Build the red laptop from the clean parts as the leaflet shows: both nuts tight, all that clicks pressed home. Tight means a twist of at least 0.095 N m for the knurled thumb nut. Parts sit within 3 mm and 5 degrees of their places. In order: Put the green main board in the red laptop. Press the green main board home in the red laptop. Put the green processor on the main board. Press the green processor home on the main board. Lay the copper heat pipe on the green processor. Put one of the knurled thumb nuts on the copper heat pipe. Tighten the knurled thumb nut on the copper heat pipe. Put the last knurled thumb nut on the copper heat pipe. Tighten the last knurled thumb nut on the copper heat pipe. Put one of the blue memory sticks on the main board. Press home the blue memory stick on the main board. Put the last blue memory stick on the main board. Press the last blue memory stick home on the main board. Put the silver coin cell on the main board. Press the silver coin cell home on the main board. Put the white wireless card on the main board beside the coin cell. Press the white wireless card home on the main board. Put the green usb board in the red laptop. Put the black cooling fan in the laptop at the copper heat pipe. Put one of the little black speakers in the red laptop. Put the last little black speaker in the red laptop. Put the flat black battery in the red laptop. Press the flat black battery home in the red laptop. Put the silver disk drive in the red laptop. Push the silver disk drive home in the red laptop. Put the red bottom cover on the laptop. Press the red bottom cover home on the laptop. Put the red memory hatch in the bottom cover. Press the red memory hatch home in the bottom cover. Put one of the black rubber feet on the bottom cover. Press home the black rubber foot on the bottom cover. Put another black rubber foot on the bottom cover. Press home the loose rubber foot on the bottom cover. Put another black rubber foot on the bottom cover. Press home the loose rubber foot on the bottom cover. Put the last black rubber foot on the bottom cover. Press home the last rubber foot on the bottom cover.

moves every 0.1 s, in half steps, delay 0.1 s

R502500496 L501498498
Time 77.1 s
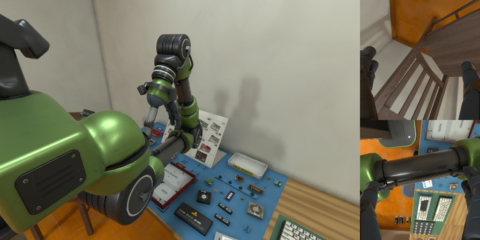C524 R488555360500600500549500587126t500425646i512574647m488574647e508581399 L326662525487588546448533421126t500575645i512426647m488426647e359634433

R509494495493492501500 L489484504508494497500
R520486492483480503500 L474466512521484495500
R538476492469466505500 L458440522537472489500
R555466493456452507500 L450416529553462484500
R572462502448444510500 L453398532563458480500
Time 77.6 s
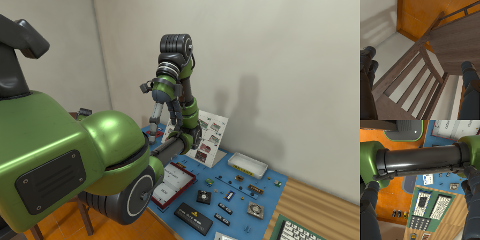C524 R492552359499599485535514593126t500425646i512574647m488574647e507583399 L320655529484580558460549422126t500575645i512426647m488426647e356634433

R587460514443440512500 L462386532569456478500
R598466528440440513500 L476378526570456476500
R608474542440442513500 L493374519571458475500
R615488557439448510500 L512374508571462470500
R617502566443454507500 L530374499570464466500
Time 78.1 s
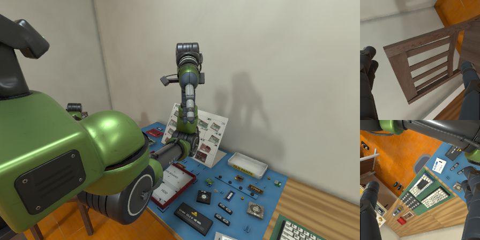C524 R512545364504585447495553584126t500425646i512574647m488574647e505592398 L316630535473548583493585448126t500575645i512426647m488426647e353636429

R618516569441462502500 L545376486569468460500
R618524569443468494500 L558382473566470457500
R614514567440466486500 L568394458560472451500
R609488565437460482500 L578406442553472446500
R594462567439454483500 L578426427544474442500
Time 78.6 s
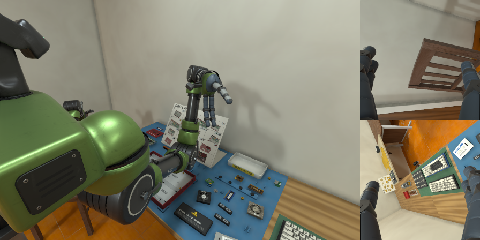C524 R536546378523555419479584551126t500425646i512574647m488574647e502606393 L327606530463518591529596492126t500575645i512426647m488426647e358642423

R581444571444450488500 L573448416535474437500
R560444568455454491500 L565476405522474437500
R545452558465460494500 L550502398508472439500
R527466540477472497500 L535520406496474449500
R514480520 L517528419490478462500
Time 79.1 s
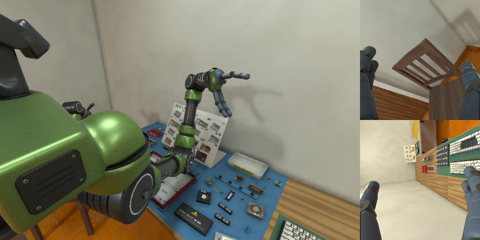C524 R549536391549527417475595516126t500425646i512574647m488574647e499608394 L339602512454523586564575515126t500575645i512426647m488426647e363647415

L508524444490484475500
L503514468
L500506487496496494500
hold
hold
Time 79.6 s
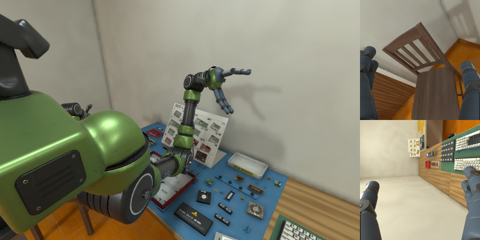C524 R549535392552525418474596513126t500425646i512574647m488574647e498608394 L340605505451532581571568516126t500575645i512426647m488426647e363649413

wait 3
R501500494 L500496496
R502498492
hold
L500496496
hold
hold
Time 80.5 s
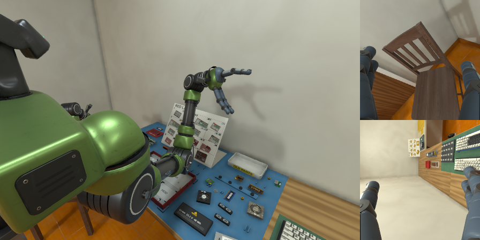C524 R550535391552525418474596513126t500425646i512574647m488574647e498609394 L340605505451532581571568516126t500575645i512426647m488426647e363649413

L501496498
R500494496 L501492498
R500486496e500486500 L502484496e502486501
R502478496e500476500 L502476496e503476499
R502468496e501468498 L502466496e504468497
R500462496e501462498 L499460497e503460499
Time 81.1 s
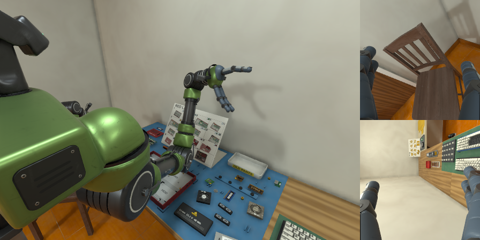C524 R550532391552525418474596513126t500425646i512574647m488574647e498606394 L340602505451532581571568516126t500575645i512426647m488426647e363646413

R500454496e500454500 L499452497e502454501
R499446497e502446501 L499444497e501448503
R501438498e501440503 L501436498e501442507
R502432496e503436504 L502432496e502438510
R502434496e503438504 L502434496e500440509
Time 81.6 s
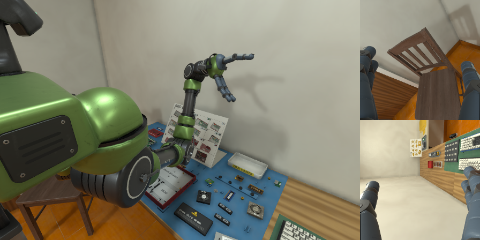C524 R549520391552525418475596513126t500425646i512574647m488574647e498594394 L340591505451532581571568516126t500575645i512426647m488426647e363635414

R500442496e502442501 L502440496e502444505
R500446496e500446500 L499442497e501446503
R500446496e500446500 L499444497e502446501
R502446496e500444500 L499444497e502444501
R502448496e500446500 L501446498e503446499
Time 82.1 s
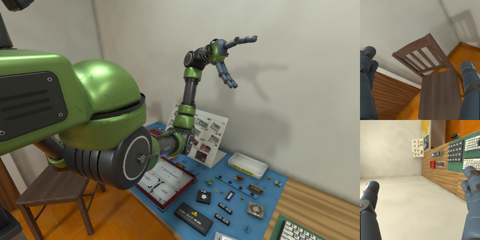C524 R549509391552525418474596513126t500425646i512574647m488574647e499583394 L340579505451532581571568516126t500575645i512426647m488426647e363623415

R502446496e500444500 L502444496e502446501
R500446496e500446500 L502446496e503446499
R500444496e500444500 L500442496e502444501
R500444496e500444500 L499444497e503444499
R500442496e500442500 L499440497e501442503
